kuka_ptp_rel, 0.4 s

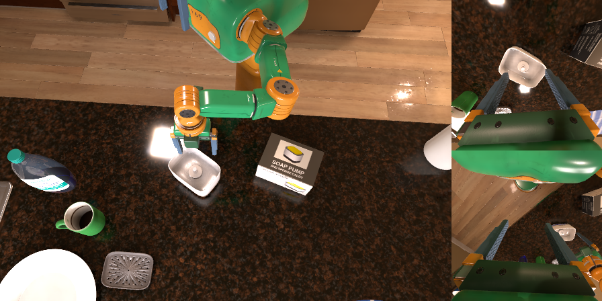R joints 143 1 -77 68 -40 115 -94, 228 12 1258, 0 0 -100, 0 100 0, 80. L joints 112 57 -96 93 -79 102 -97, 376 262 1071, 1 2 -100, -73 68 1, 80. Torso joints 849. Camera 534 564 1842, -26 -30 -92, -76 65 0

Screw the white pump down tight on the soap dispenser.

R: PTP_REL {A1 -0.14, A2 -0.08, A3 -0.10, A4 -0.24, A5 -0.16, A6 0.06, A7 -0.24}
L: PTP_REL {A1 5.24, A2 1.48, A3 3.39, A4 4.71, A5 4.88, A6 6.60, A7 5.02}
